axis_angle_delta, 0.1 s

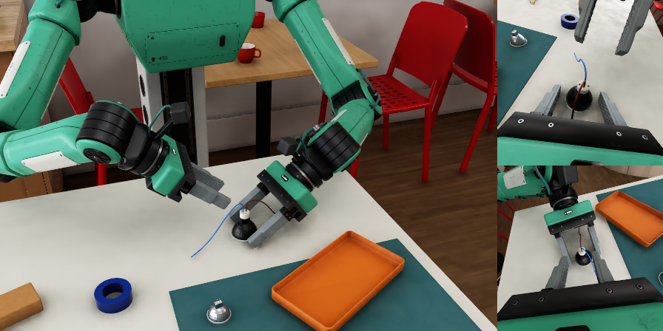R 639 -120 944, 11 76 -64, 99 -14 0, 42. L 647 -74 865, 5 -82 -56, -100 -6 0, 67. Camera 1302 -341 1415, -79 33 -52, 38 92 0

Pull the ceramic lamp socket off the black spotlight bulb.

right position: 0.6 1.3 -0.9
left position: -0.1 0.0 -0.2; rotation: 0.97 -0.26 -0.01 0.5; gripper: 5.8
